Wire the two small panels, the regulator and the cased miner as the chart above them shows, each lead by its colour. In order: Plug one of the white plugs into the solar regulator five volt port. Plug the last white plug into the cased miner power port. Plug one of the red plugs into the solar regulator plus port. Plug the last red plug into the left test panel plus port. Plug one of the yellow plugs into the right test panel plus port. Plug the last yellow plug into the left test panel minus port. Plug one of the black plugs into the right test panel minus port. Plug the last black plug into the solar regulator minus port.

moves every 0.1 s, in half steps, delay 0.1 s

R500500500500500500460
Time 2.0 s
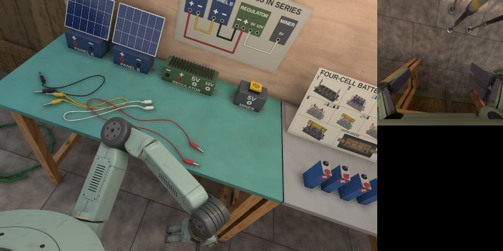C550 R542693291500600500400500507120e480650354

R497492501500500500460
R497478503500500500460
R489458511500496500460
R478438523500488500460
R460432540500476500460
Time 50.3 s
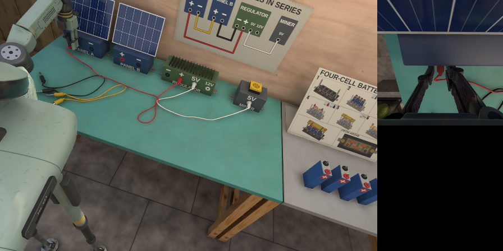C550 R389686513500600500597500475026e372655429

R498480482
R500464463500502500500
R502454441500506500500
R506456419500510500500
R513470406500512500500
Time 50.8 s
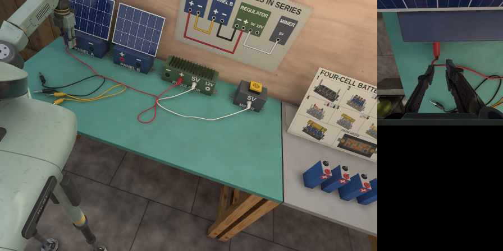C550 R389677500499600500595501470026e362649420

R515484398498514499500
R517494393498514499500
R517498391498514499500
R518500395496514499500
R519500393497516497500
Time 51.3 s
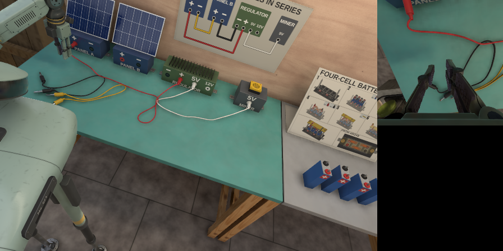C550 R394675472499600501591501458026e346647403

R519500393499516497500
R518500395498514499500
R520502396496514499500
R520510396496516499500
R518518395498516499500
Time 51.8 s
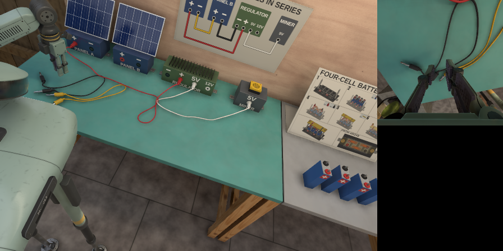C550 R399676443500600501584501445026e336648388

R515534407498514499500
R513548423496512499500
R509548450496508499500
R506536474
R502520490
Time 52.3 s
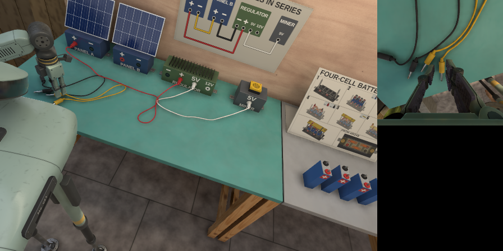C550 R402686426500600501579501438026e330654381

hold
hold
hold
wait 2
R502500501
hold
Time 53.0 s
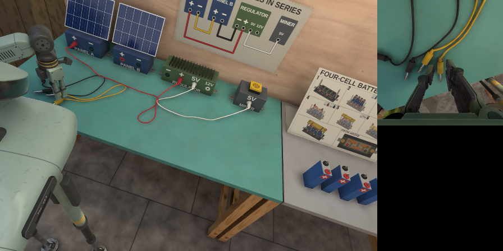C550 R402687426500600500579500438026e329655381

hold
hold
R500508500
R500518500
R501528498
R501536496500498500500
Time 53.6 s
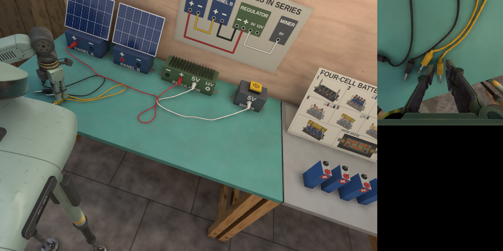C550 R402690426500600500579500438026e329656381

R501534498
R500522500
R500510500
hold
hold
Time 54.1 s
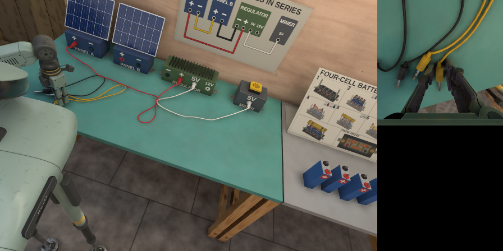C550 R402696425500600500579500439026e328659380

R500500500500500500474
hold
hold
hold
hold
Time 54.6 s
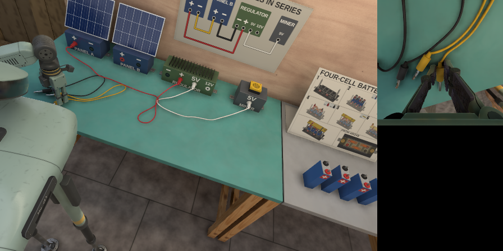C550 R402696425500600500579500439016e328659380

hold
R500498500
R501486503
R504472506500504500500
R508454512500520500500
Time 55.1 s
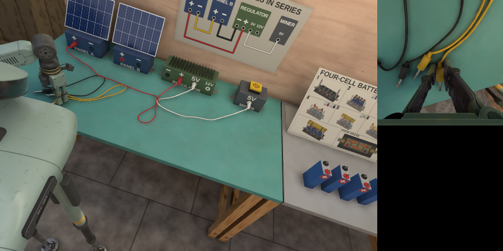C550 R403693426500600500578500438016e329657381

R514442519500538500500e520464519
R520442525500552500500e527466530
R527450530500560500500e529486552
R530462538500564500500e531500564
R535474542500562500500e535482548
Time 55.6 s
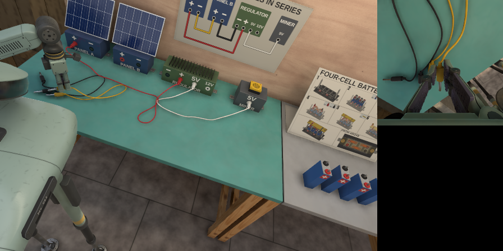C550 R409679433500600500541500409016e336652392

R538484545502562501500e535484546
R540488546503562499500
R539496548501562498500e535502553
R538500550500564500500e537492543
R539500548502562501500e538500545
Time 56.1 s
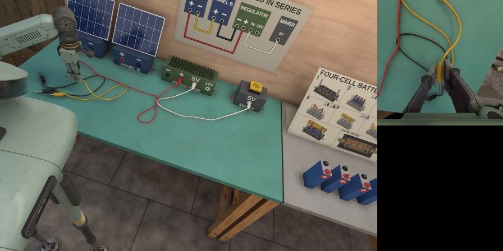C550 R419676446500600499483499401016e346650406

R540500546502562501500e541508549
R539502548503562499500e540494535
R539500548503564499500e542494534
R539498548503562499500e543510543
R539500548500562500500e548516547
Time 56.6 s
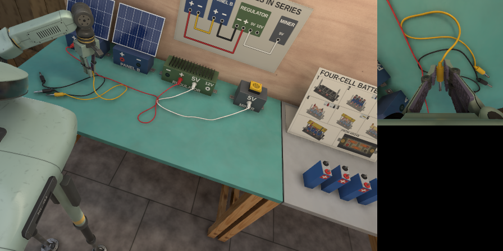C550 R430676459500600500431500428016e358651418

R539502548500562500500e545500533
R539502548502564501500e546490525
R539504548503562499500e545498527
R539510548503562499500
R536518544502562501500
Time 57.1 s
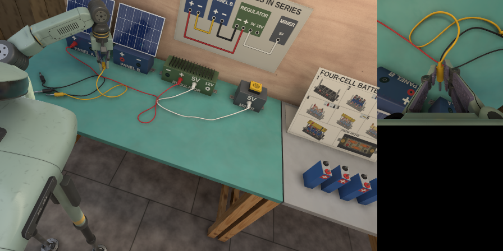C550 R441677472500600500402500478016e371652427

R535526542500562500500e540512524
R529536540500556500500e529502514
R521538539503548499500
R514528536503530499500
R510516530501512498500
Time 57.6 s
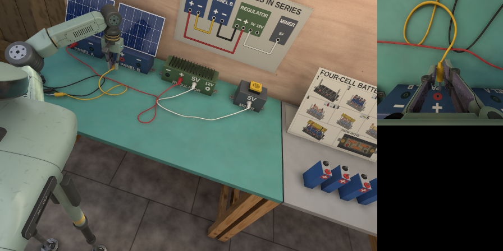C550 R448686483500600500403500525016e380655432

R504506517
R502502505502500501500
R500500500
hold
R499498502
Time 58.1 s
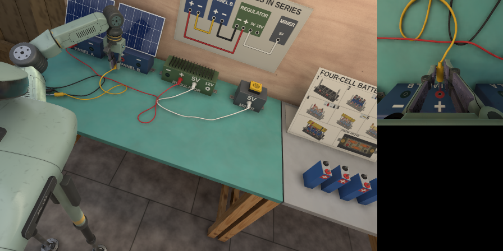C550 R448687485500600501403500526016e381656433

R503498508500502500500
R506498513
R506500517
R505500519
R506502522
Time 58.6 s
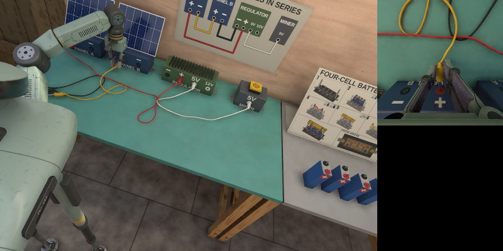C550 R449686489500600500404500526016e384656434

R508500524
R507500526503500499500
R507500526505500498500
R507500526
R509500527
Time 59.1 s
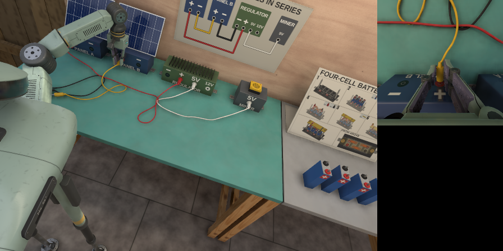C550 R451687495500600501404500526016e390656436

R506498522
R505498515505500498500
hold
hold
R502498505502500501500
R499498497499502502500
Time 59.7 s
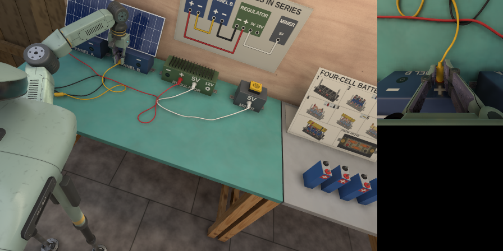C550 R451687496500600500403500526016e391656436

hold
R499498497498500499500
R499498497498500499500
hold
R499500497500500500540
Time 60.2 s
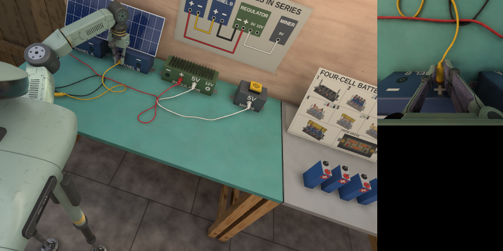C550 R451687496500600500404500527016e391656436

R499500497500500500540
R499500497500500500540
R500500500500500500540
hold
hold
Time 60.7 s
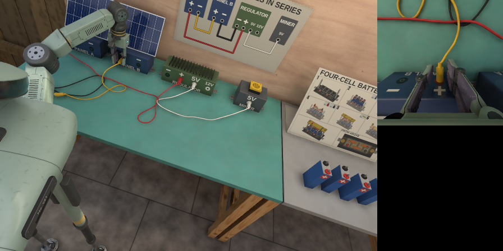C550 R451687496500600500404500527040e391656436

hold
hold
R501498498
R497490492
R491478486500498500500
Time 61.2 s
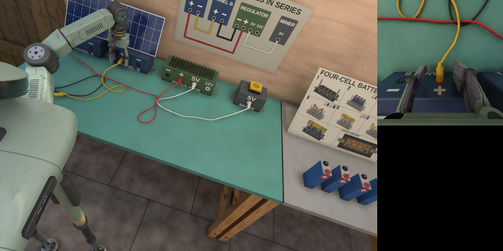C550 R451686496500600500404500527060e391655436

R479462470498488499500
R468454455498476499500
R459460447500460500500
R455472446499446502500
R453484445497438501500
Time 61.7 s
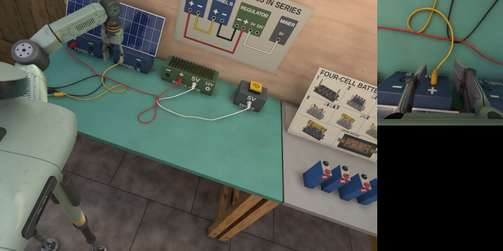C550 R444677485500600500400500504060e379650430

R452492442498438499500
R449498443500440500500
R451498444500440500500
R451500444498438499500
R450500446498440499500e445478444
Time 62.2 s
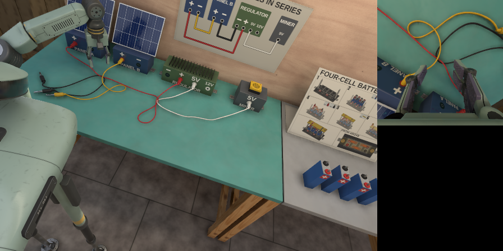C550 R431675470500600501414501449060e361646418

R449502445497438501500
R451500444498438499500
R451500444498440499500
R450500446498440499500e453506449
R451502444498440499500e453510449
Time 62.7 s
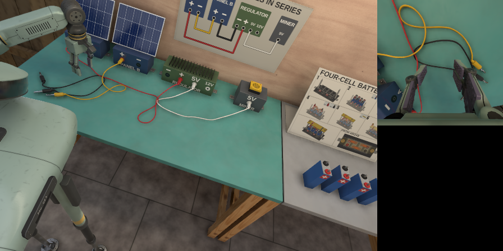C550 R417675455500600501456501410060e347642401

R452506447497442501500e460498439
R452514447497438501500e461494431
R453524449499440502500e458518443
R459536456500446500500e461528452
R465544463498452499500e464532460
